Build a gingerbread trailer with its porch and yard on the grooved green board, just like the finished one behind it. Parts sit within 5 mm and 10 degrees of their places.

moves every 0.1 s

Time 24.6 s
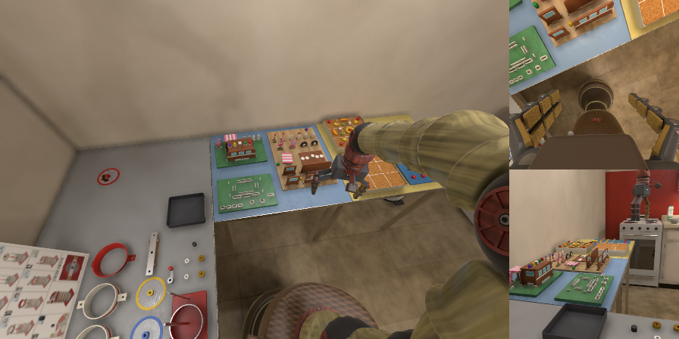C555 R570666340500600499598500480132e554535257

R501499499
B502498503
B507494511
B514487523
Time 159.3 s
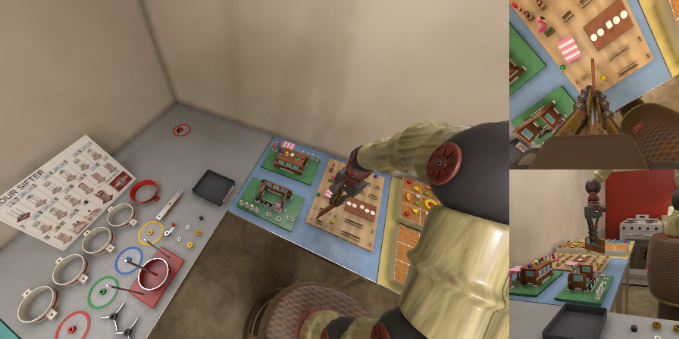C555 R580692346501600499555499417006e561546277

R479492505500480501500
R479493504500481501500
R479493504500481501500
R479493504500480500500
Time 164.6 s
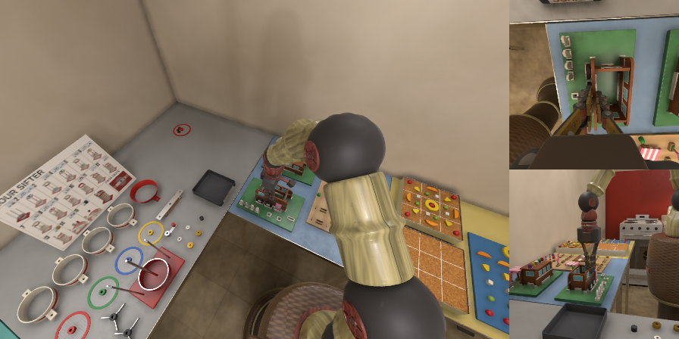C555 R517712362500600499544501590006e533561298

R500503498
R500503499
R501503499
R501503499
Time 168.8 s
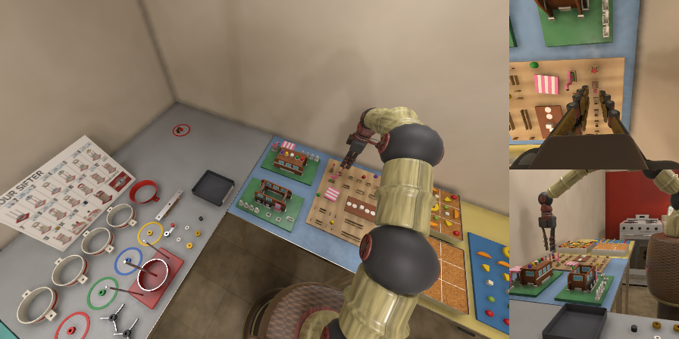C555 R612707406499600499544502590022e580586320

R503512501
R499505499501500500500
hold
hold
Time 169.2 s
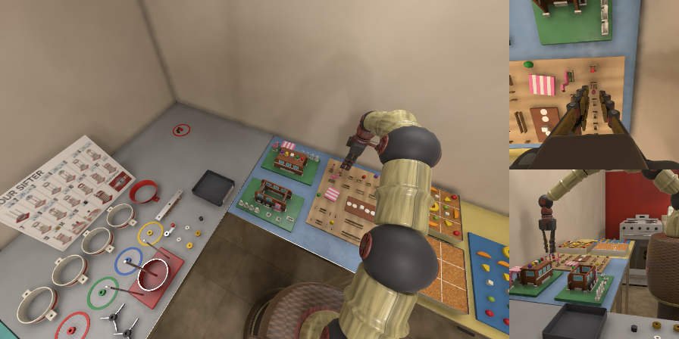C555 R613711406499600499544501590022e582588321

hold
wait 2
R498498499
hold
hold
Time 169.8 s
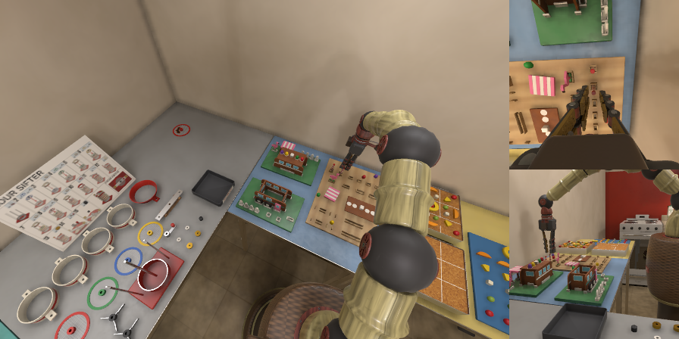C555 R613711407499600499544501590022e581588321

hold
R499507498
R499516498
R499522498
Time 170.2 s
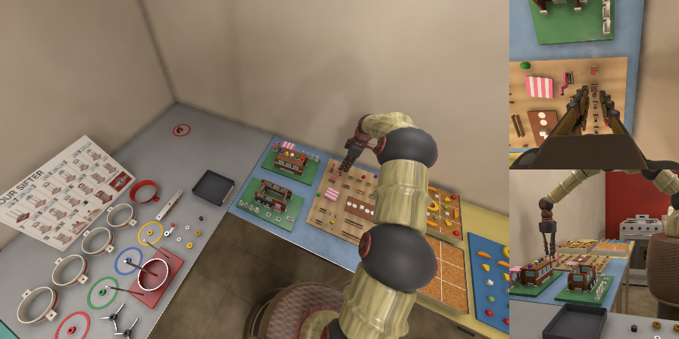C555 R612714406499600499544501590022e582590322

R500519500
R500510499
R500502498
hold
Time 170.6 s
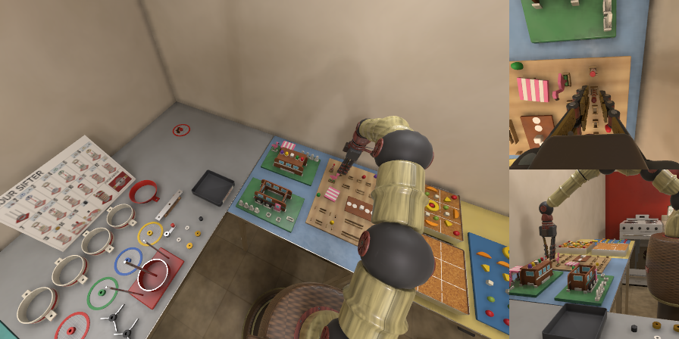C555 R612720406499600499544501590022e582593323

R500498499500500500486
hold
hold
hold
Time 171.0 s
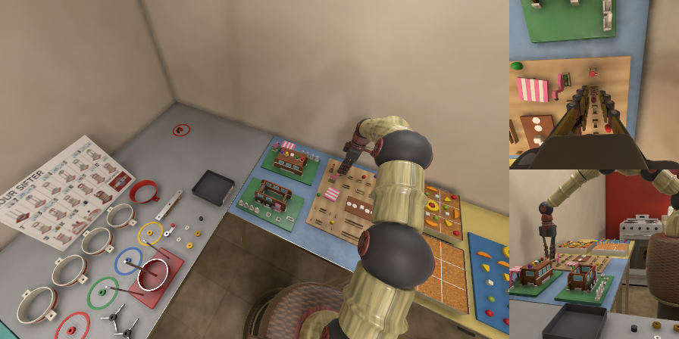C555 R612720406499600499544501590021e582593323

hold
R499497498
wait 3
R500499499500500500497
R500498499
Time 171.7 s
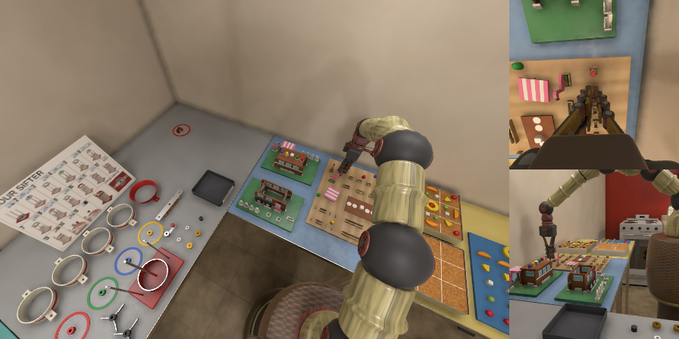C555 R612720406499600499544501590008e582593323

R500498499
hold
hold
hold
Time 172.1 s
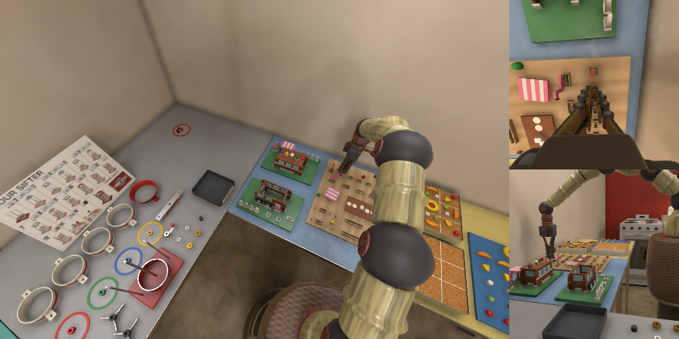C555 R612720406499600499544501590007e582593323

R500490499
R499480498
R494465496
R487457491
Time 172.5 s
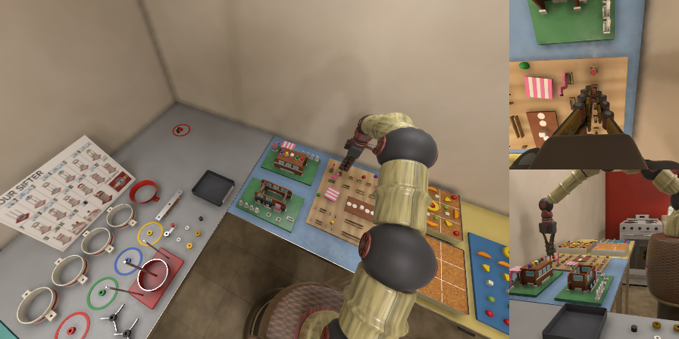C555 R612715406499600499544501590007e581588321

R476455485
R466460478
R458467474
R455473473
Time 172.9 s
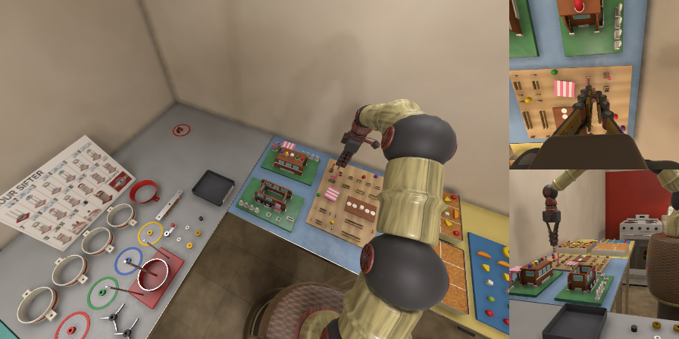C555 R599697398499600500544500590007e573572312

R453479472
R453482471
R451485469
R451487469
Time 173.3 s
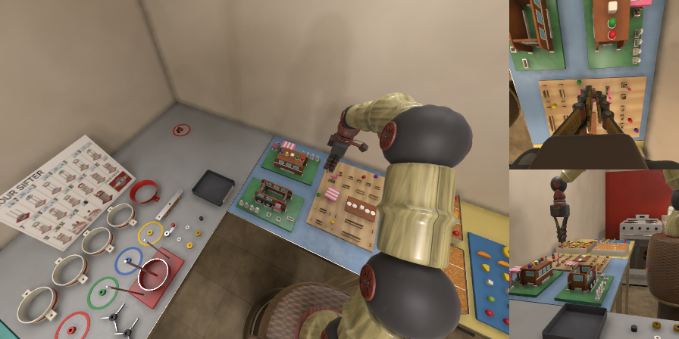C555 R583690389500600500544500590007e563560302

R451491469
R451493470
R450496469
R451498469
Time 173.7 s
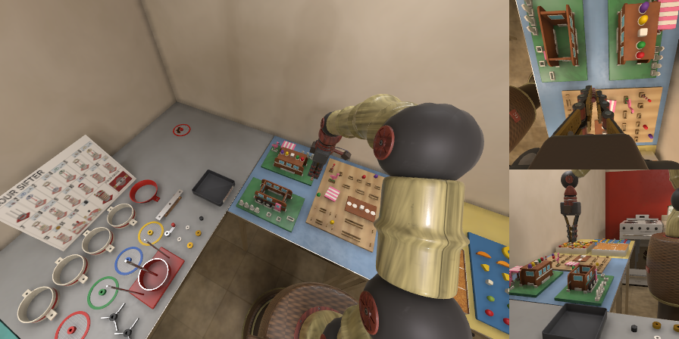C555 R560687375500600500544500590007e554553292

R451501468
R451504469
R451507469
R452511470
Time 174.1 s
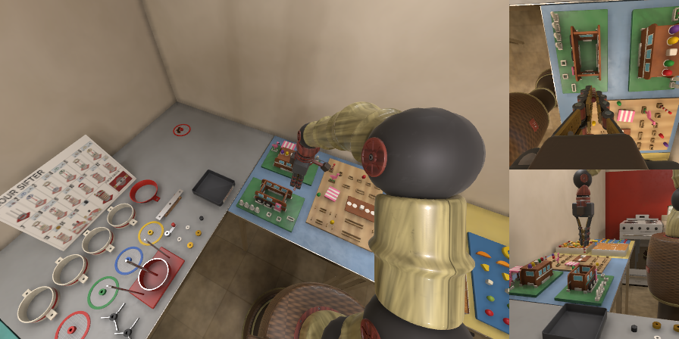C555 R540688363500600500544500590007e546549285

R453516471
R455522472
R460531474
R467537478
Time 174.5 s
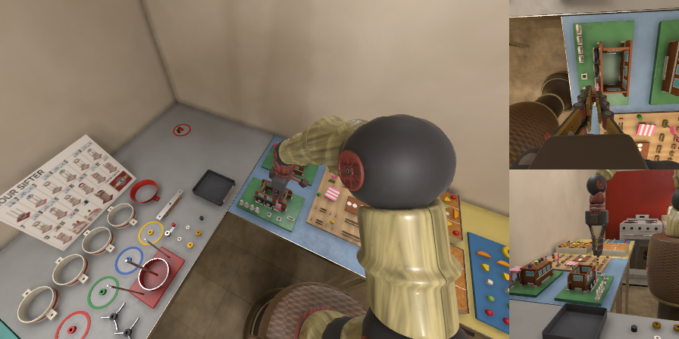C555 R522698352500600499544500590007e538550284

R478539485
R488535492
R496526496
R500516498
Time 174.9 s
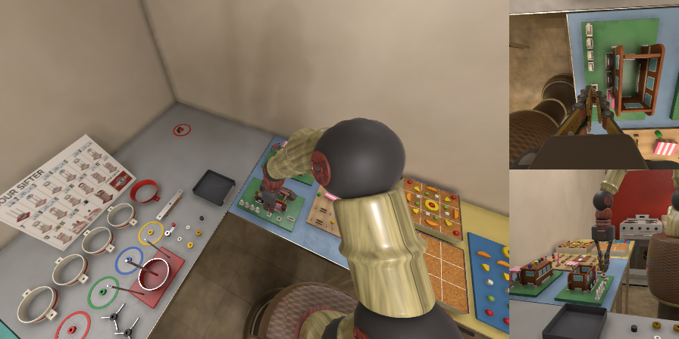C555 R516712347500600499544501590007e533557290

R501507498501500500500
hold
hold
hold
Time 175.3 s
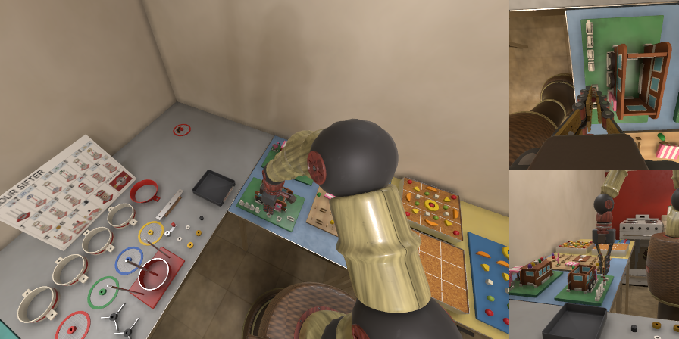C555 R516714347500600500544501590007e532558291

hold
hold
R501498500
R502498500
hold
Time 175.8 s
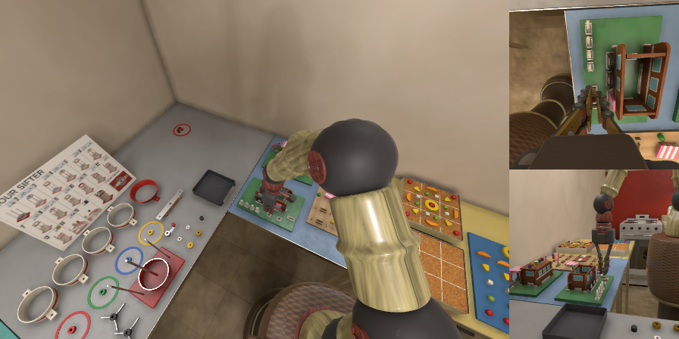C555 R516714348500600500544501590007e533558291

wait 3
R501500498
R501501498
R501503498
R501503499
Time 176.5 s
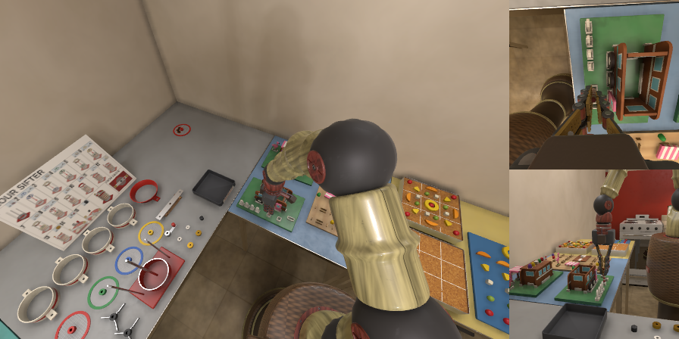C555 R516715347500600500544501590007e532558292

R501504499
R501504499
R501504499
R501503499
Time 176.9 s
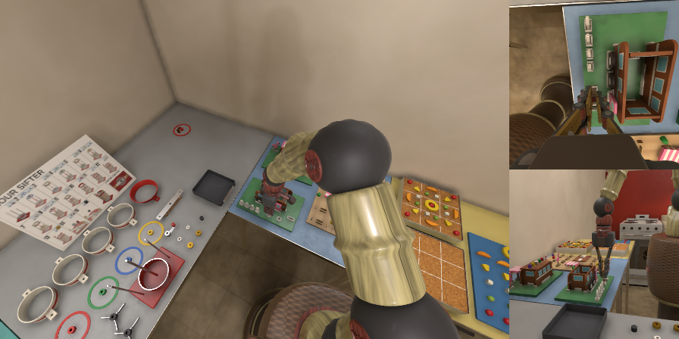C555 R516718347500600499544501590007e532560293

R501503499
R501503499
hold
R500499499
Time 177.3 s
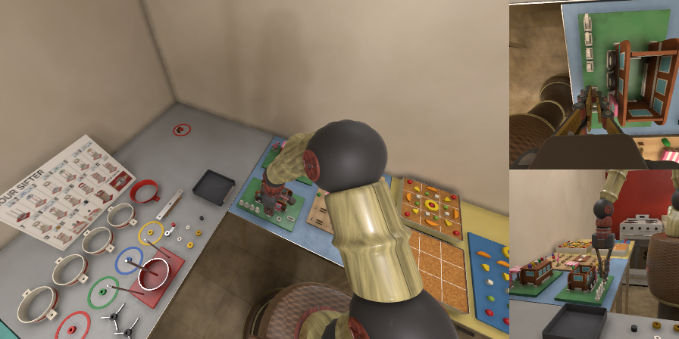C555 R516719347500600499544501590007e532561294

hold
hold
hold
R501498499500500500511
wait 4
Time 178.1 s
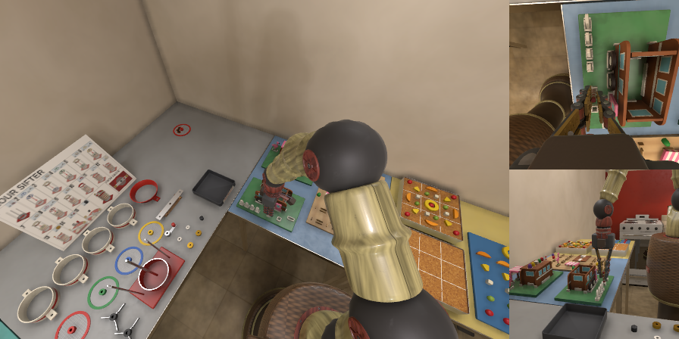C555 R516719347500600499544501590011e532561294

hold
hold
hold
R501491499500500500504
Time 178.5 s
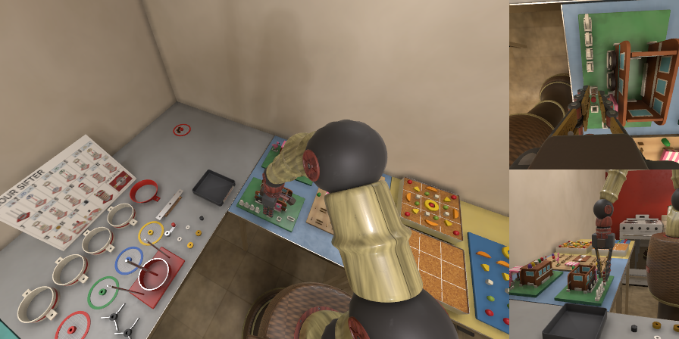C555 R516719347500600499544501590018e532561294

R501481499
R501469499
R503463500
R517465511
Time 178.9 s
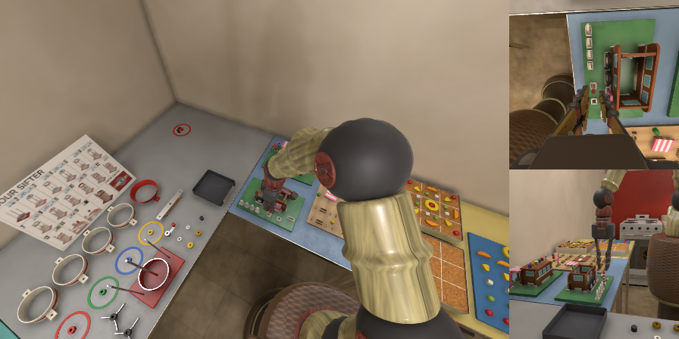C555 R517707348500600500544500590022e534555288

R533472524
R544480532
R546485533
R546488533
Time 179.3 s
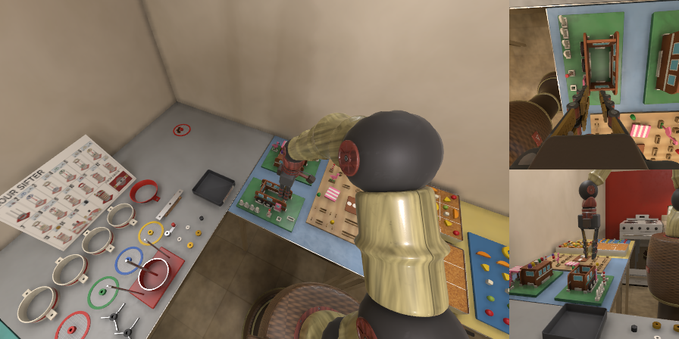C555 R534700361499600499544501590022e542553289

R545490532
R546493532
R547495532
R547497533
